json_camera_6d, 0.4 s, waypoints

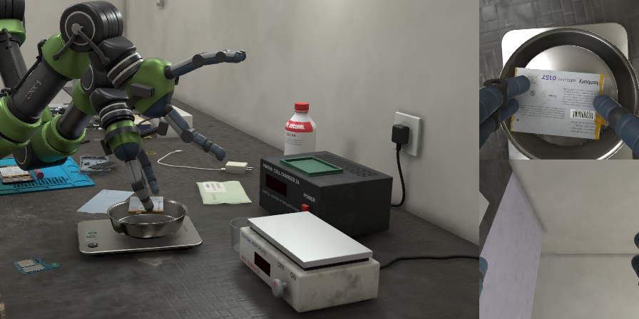R -22 -81 982, 95 24 -18, 18 -94 -28, 126, tips 0 -75 145, 12 74 147, -12 74 147. L -172 68 1250, 31 89 34, 11 32 -94, 61, tips 0 39 145, 12 -34 147, -12 -44 147. Camera 461, 2 -97 -24
{"right": {"position": [-0.022, -0.081, 0.982], "rotation": [0.240, -0.238, 0.941, 0.183, -0.941, -0.285], "gripper": 0.126, "thumb": [0.000, -0.075, 0.145], "index": [0.012, 0.074, 0.147], "middle": [-0.012, 0.074, 0.147]}, "left": {"position": [-0.172, 0.068, 1.250], "rotation": [0.943, -0.332, 0.000, 0.112, 0.318, -0.941], "gripper": 0.061, "thumb": [0.000, 0.039, 0.145], "index": [0.012, -0.034, 0.147], "middle": [-0.012, -0.044, 0.147]}}

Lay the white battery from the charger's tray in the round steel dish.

{"right": {"position": [-0.022, -0.081, 0.983], "rotation": [0.240, -0.238, 0.941, 0.183, -0.941, -0.284], "gripper": 0.126, "thumb": [0.000, -0.074, 0.146], "index": [0.012, 0.074, 0.147], "middle": [-0.012, 0.074, 0.147]}, "left": {"position": [-0.172, 0.096, 1.256], "rotation": [0.947, -0.323, 0.001, 0.110, 0.322, -0.940], "gripper": 0.047, "thumb": [0.000, 0.033, 0.144], "index": [0.012, -0.033, 0.147], "middle": [-0.012, -0.036, 0.146]}}
